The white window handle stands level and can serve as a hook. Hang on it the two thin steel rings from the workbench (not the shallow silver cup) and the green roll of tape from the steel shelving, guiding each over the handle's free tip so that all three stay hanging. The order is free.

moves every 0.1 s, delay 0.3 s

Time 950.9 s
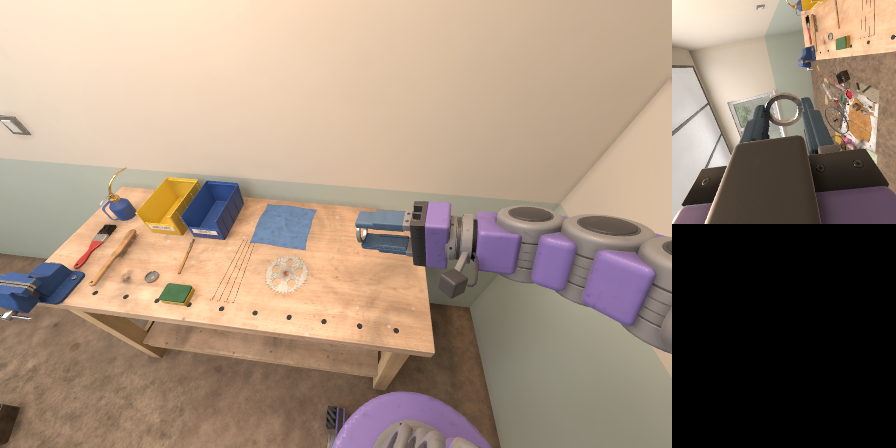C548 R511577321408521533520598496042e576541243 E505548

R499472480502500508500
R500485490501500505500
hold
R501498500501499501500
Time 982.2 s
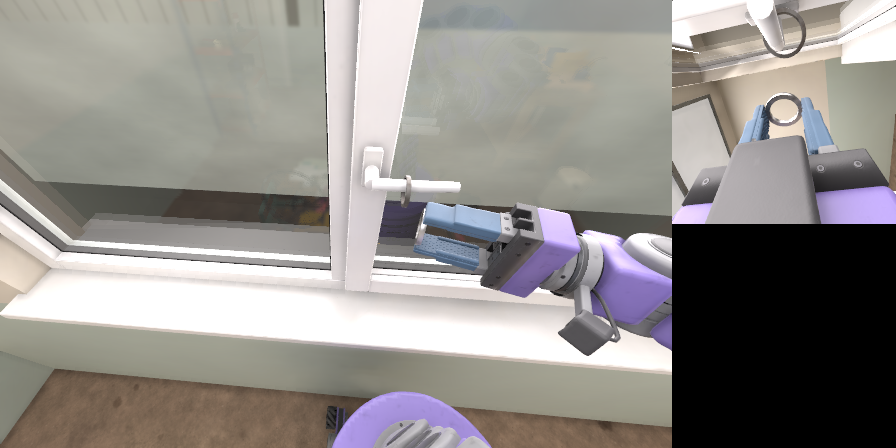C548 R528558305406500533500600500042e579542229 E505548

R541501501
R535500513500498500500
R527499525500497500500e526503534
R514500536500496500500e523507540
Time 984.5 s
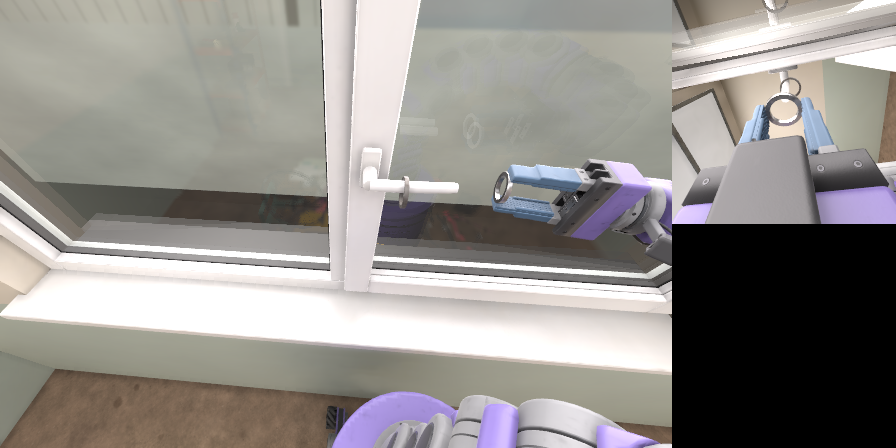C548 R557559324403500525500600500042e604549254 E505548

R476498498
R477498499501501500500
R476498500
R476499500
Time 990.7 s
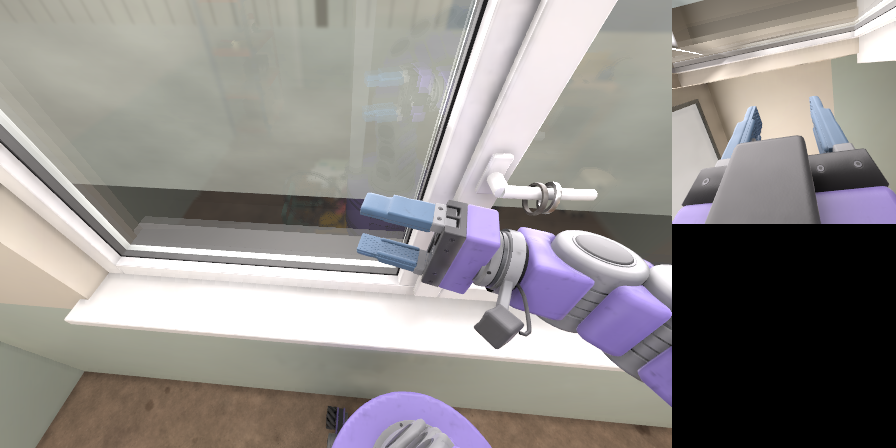C548 R508558307406500534500600500061e565544229 E505548

B500563500
B500559501
B500553501
B500546500
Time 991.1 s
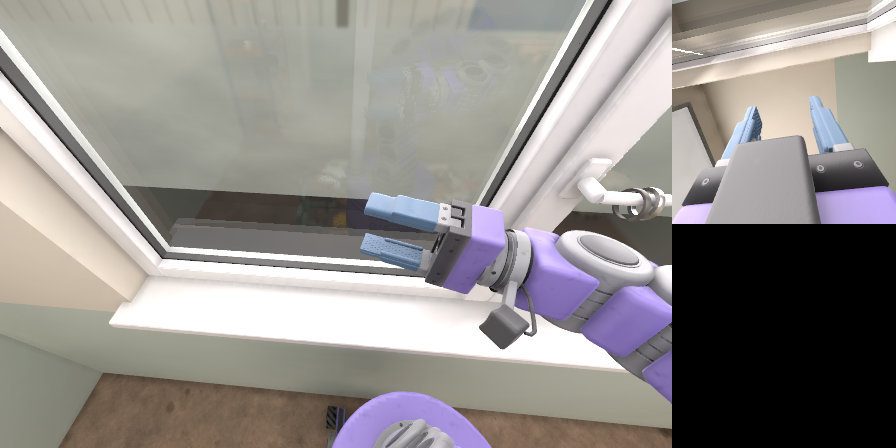C548 R510558307406500534500600500061e568544228 E505548

R505498499 B500538500
B500530500
B500521500
B500512500
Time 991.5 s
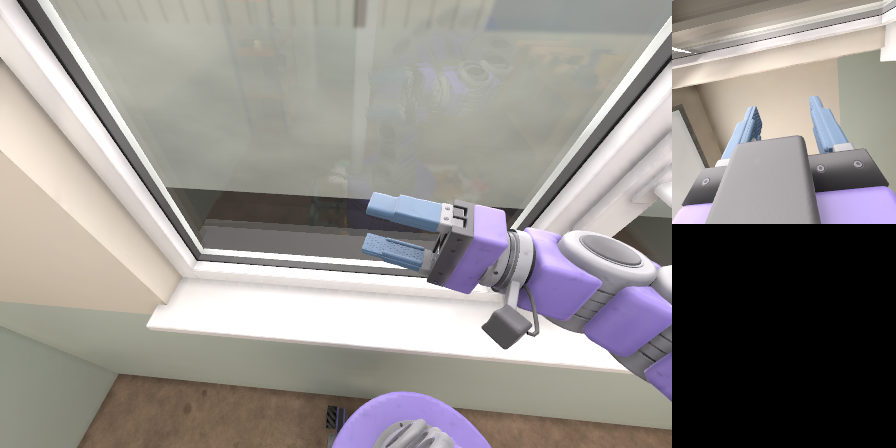C548 R511558306406500534500600500061e572544228 E505548

B499505500
B499504500
B499508501
B498514501
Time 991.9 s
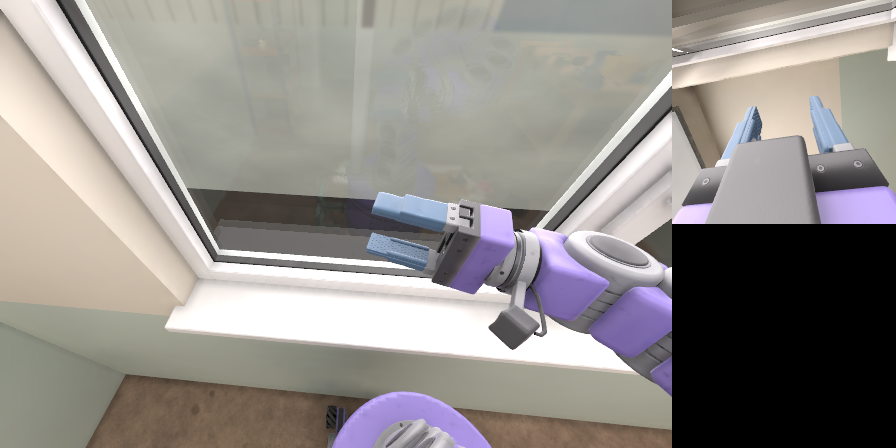C548 R512558306406500535500600500061e574544227 E505548

B496519501
B495524500
B495528501
B494533501
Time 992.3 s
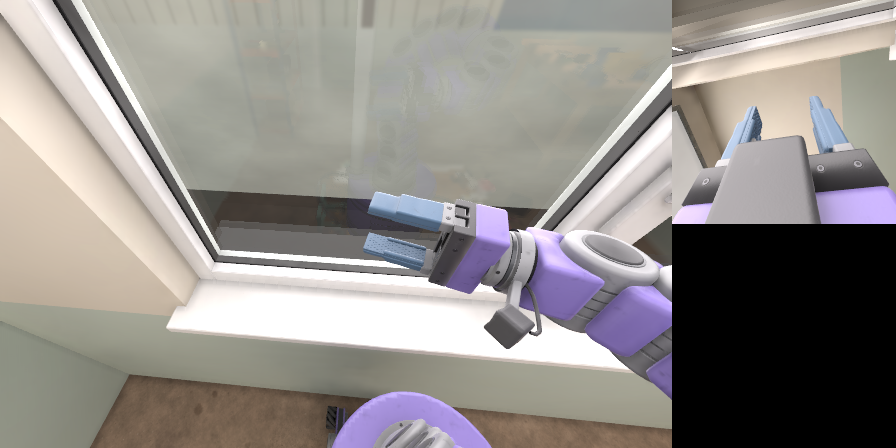C548 R509558307406499534499600500061e567544228 E505548

B493537501
B492541501
B492545502
B491549502
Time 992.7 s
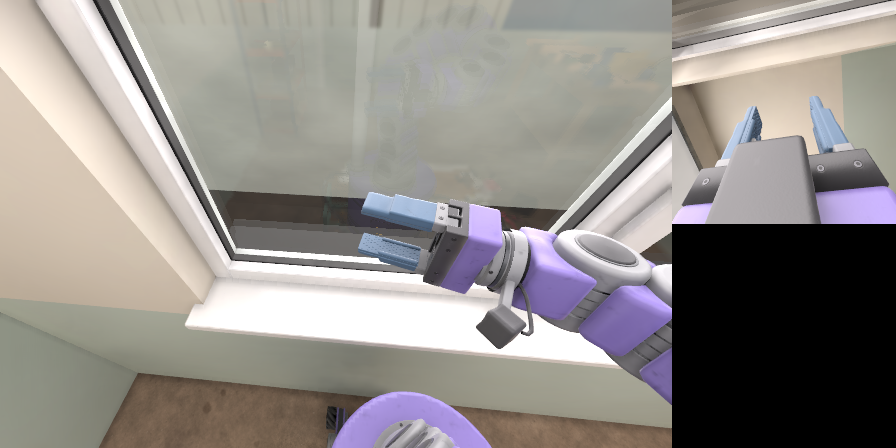C548 R508558307406500534500600500061e566544228 E505548

B490553502
B489556502
B489559502
B488563502
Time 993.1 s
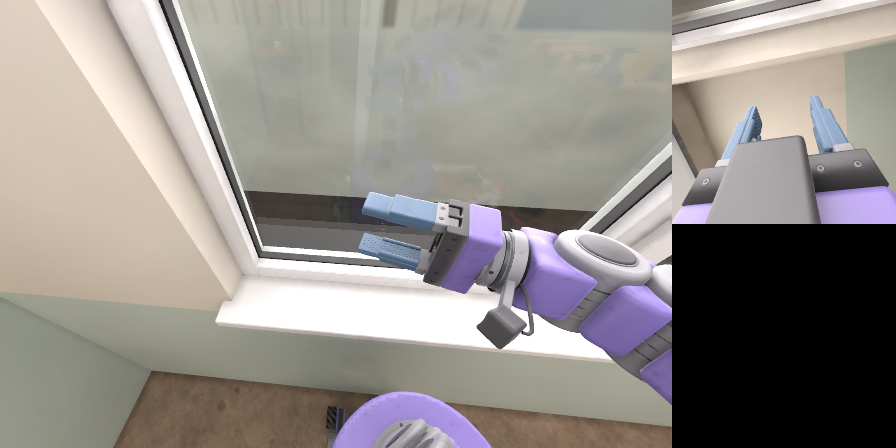C548 R509558307406500534500600500061e566544228 E505548

B488566502
B487568503
B487569503
B487570502
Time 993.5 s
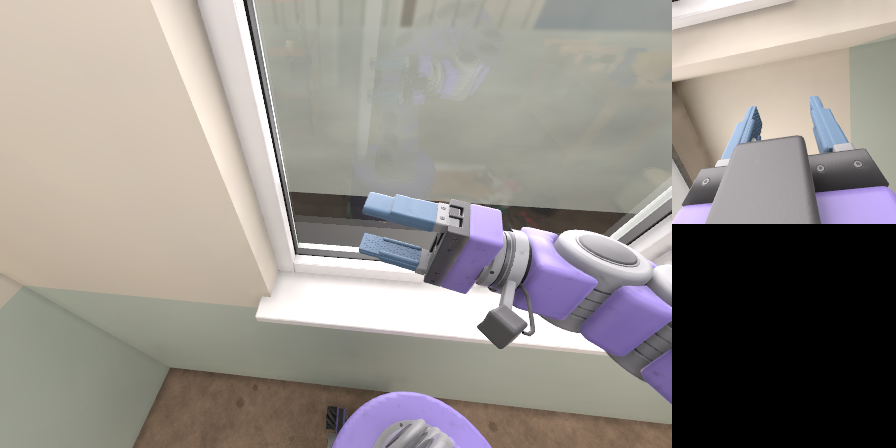C548 R509558307406500534500600500061e565544228 E505548

B486572502
B486572503
B486573503
B486574503
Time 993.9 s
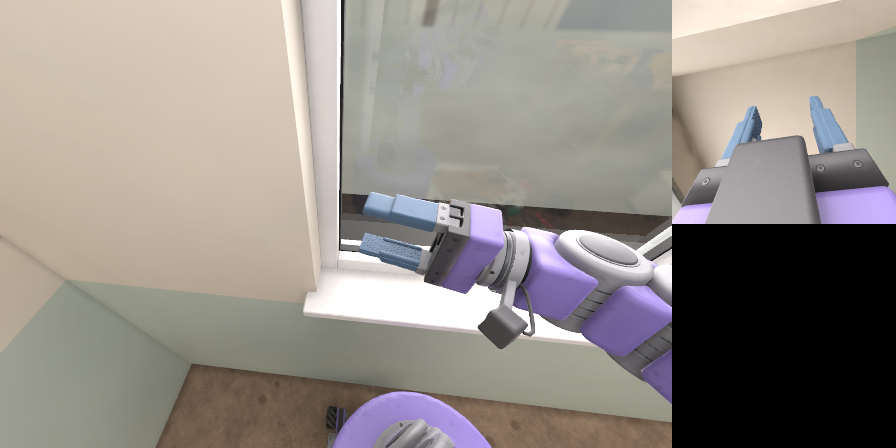C548 R509558307406500534500600500061e566544228 E505548

B486574502
B486574502
B487572503
B487572503
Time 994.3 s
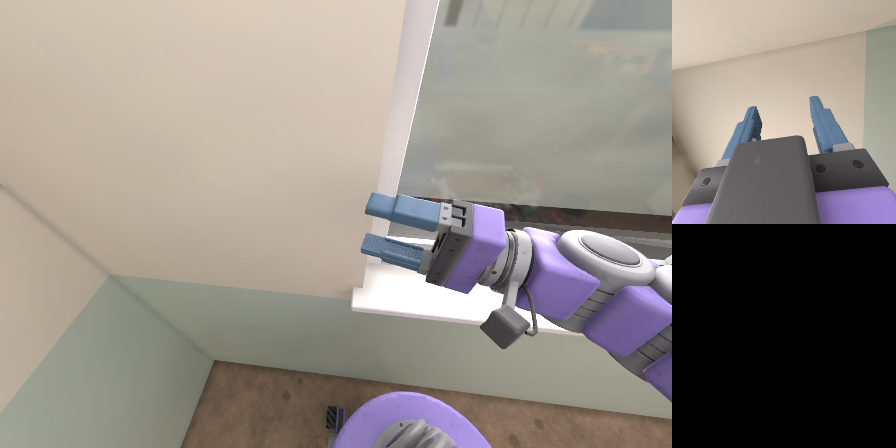C548 R509558307406500534500600500061e566544228 E505548

B487570502
B487568502
B487566503
B488563502
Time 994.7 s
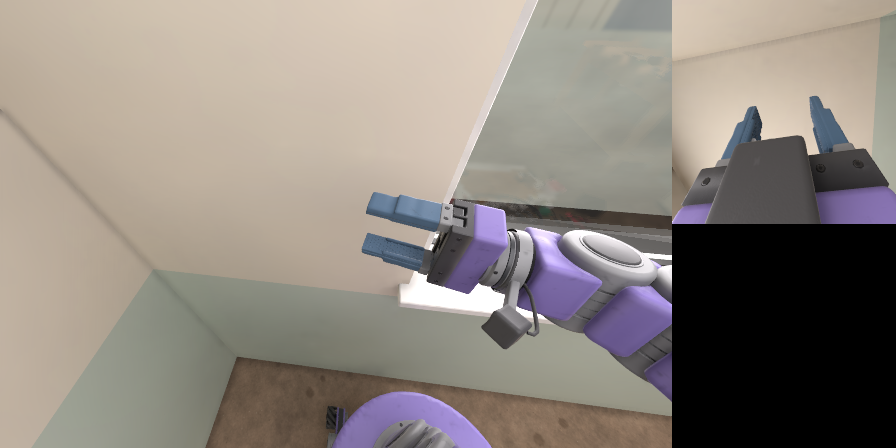C548 R510558307406500534500600500061e571544228 E505548

B489561502
B489557502
B490554502
B491550502
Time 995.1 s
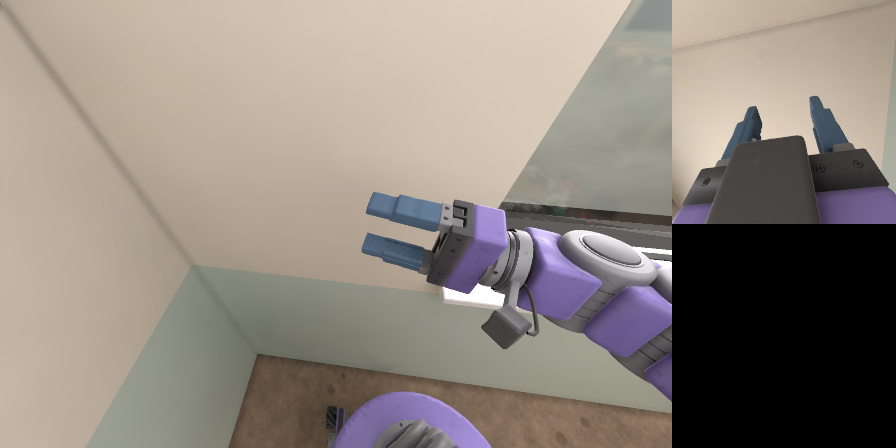C548 R510558307406500534500600500061e568544228 E505548

B491547502
B492543501
B493539501
B493534501
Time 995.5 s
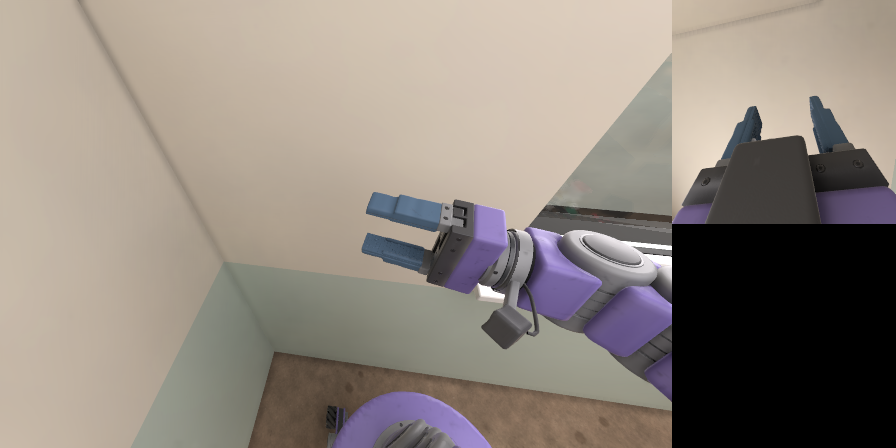C548 R510558307406500534500600500061e572544228 E505548

B494530501
B495525501
B496520501
B497516501
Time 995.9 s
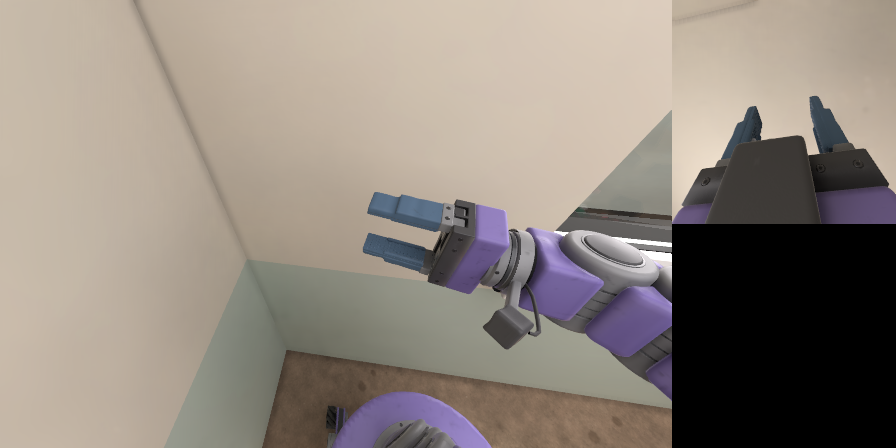C548 R510558307406500534500600500061e571544228 E505548

B498511500
B499506500
B499502500
B497500501
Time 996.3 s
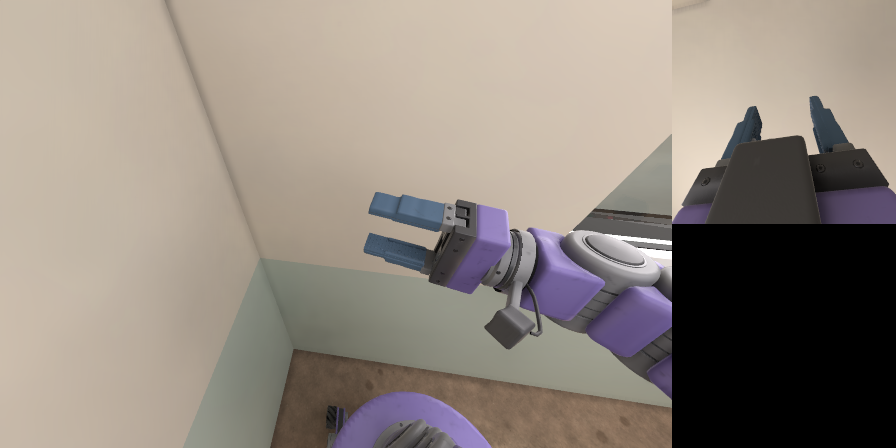C548 R511558307406500534500600500061e572544228 E505548

B492501501
B488502502
B484503503
B479504503
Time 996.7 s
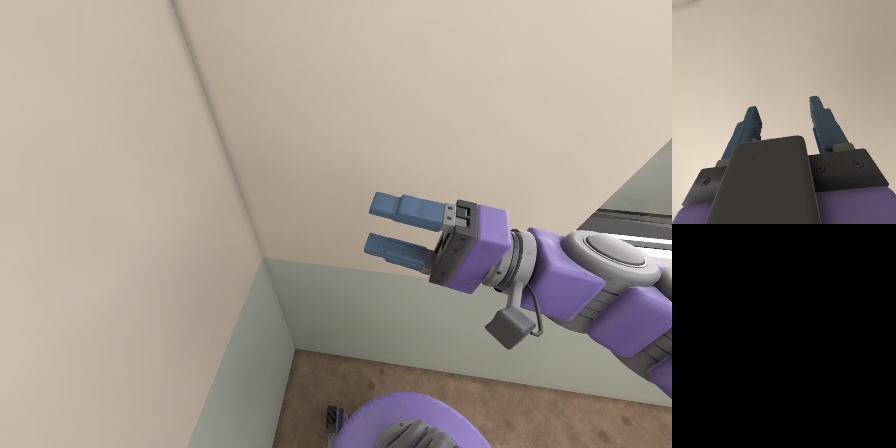C548 R511558306406500534500600500061e572544227 E505548

B475505503
B471505504
B467506505
B463506506
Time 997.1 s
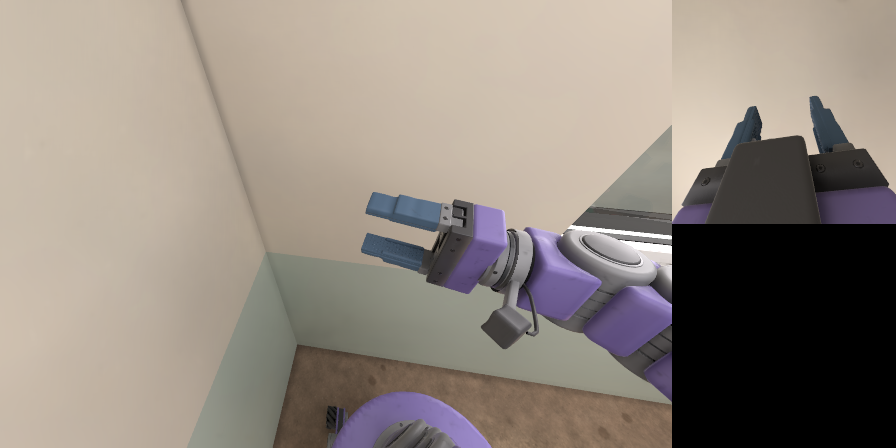C548 R510558306406500534500600500061e571544227 E505548

B461507506
B456508506
B453509507
B449509508
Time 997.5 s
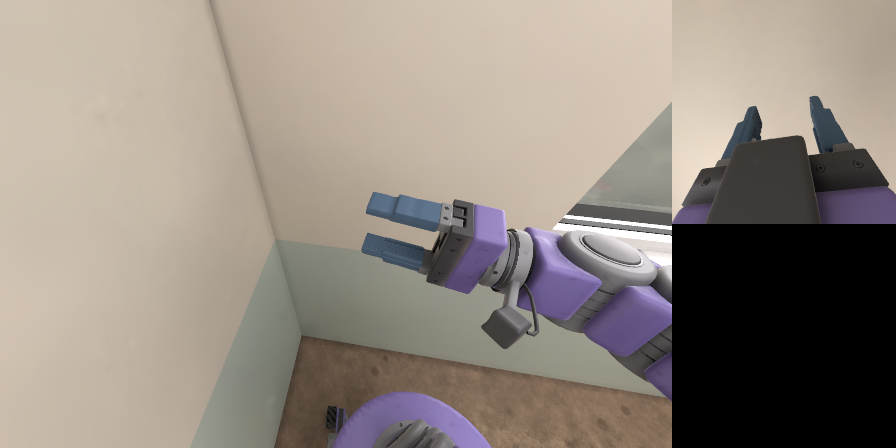C548 R510558307406500534500600500061e570544226 E505548

B446510508
B444510508
B442510509
B439511509
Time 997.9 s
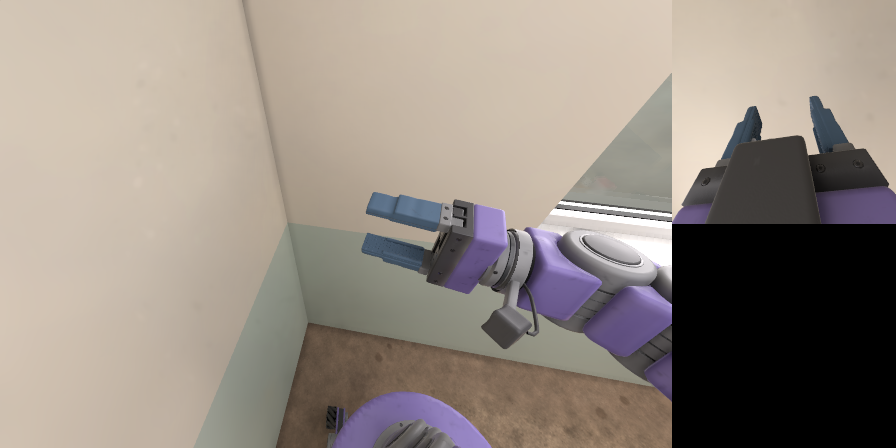C548 R510558307406500534500600500061e570544225 E505548

B437511509
B434512510
B432512510
B431512510
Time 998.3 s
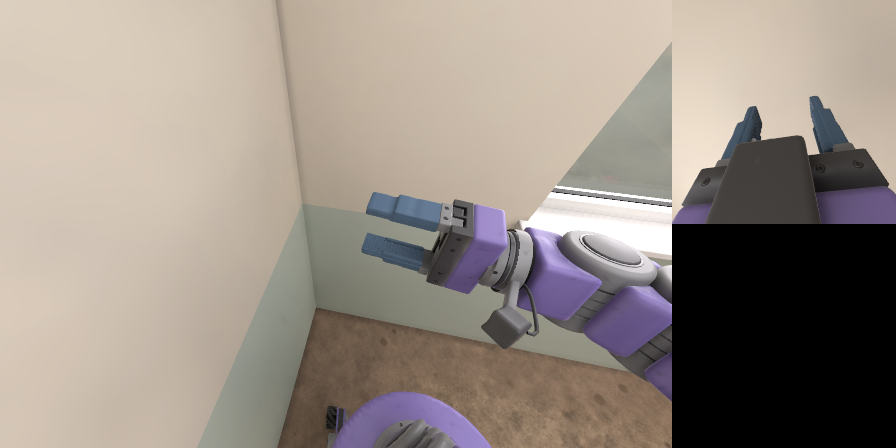C548 R510558307406500534500600500061e570544225 E505548

B429513511
B427513511
B426513511
B426513511
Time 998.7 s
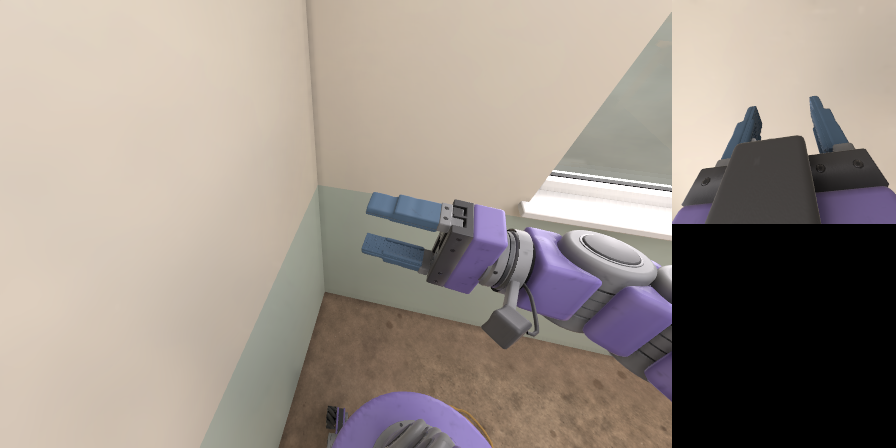C548 R510558307406500534500600500061e570544224 E505548

B426513511
B426513511
B426513511
B424513511
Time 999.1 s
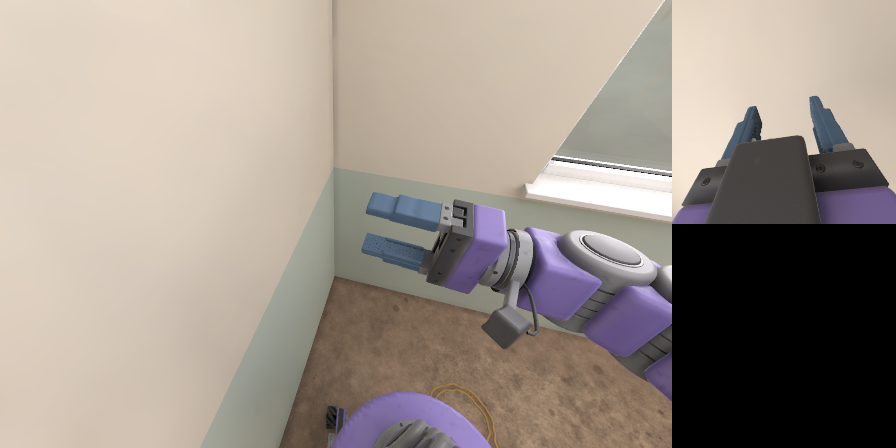C548 R510558307406500534500600500061e570544224 E505548

B427513511
B427513511
B427513511
B430513510
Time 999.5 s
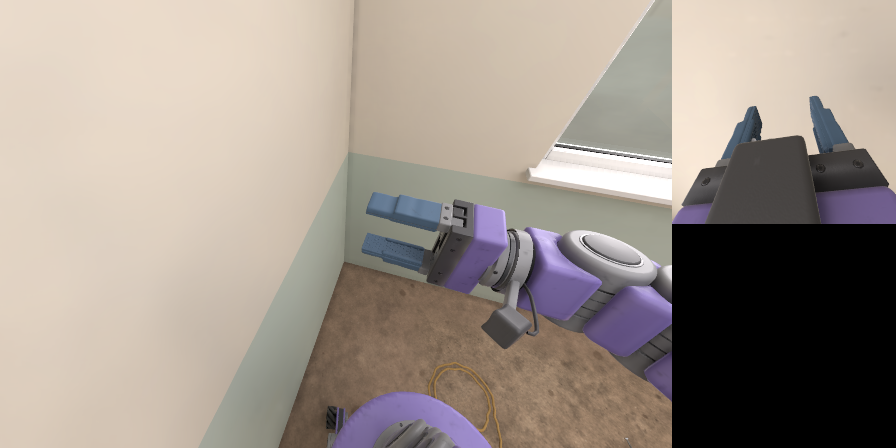C548 R510558307406500534500600500061e570544225 E505548

B431512510
B432512510
B435512510
B436512510
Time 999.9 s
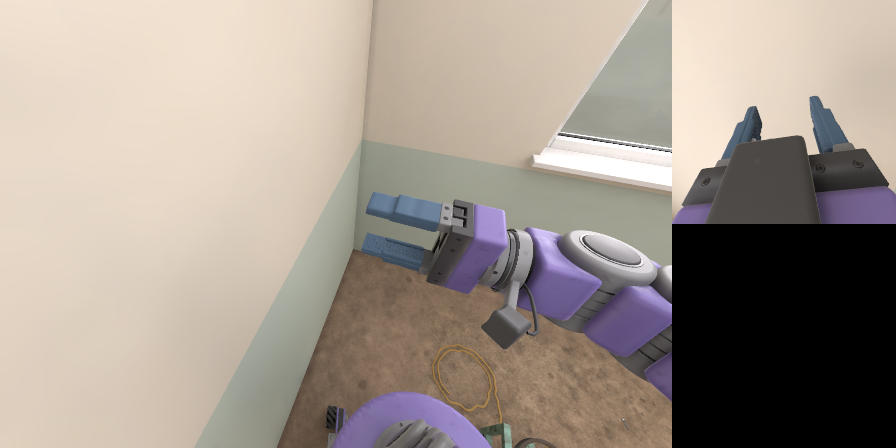C548 R510558307406500534500600500061e571544229 E505548

B439511509
B442510509
B443510509
B447509508
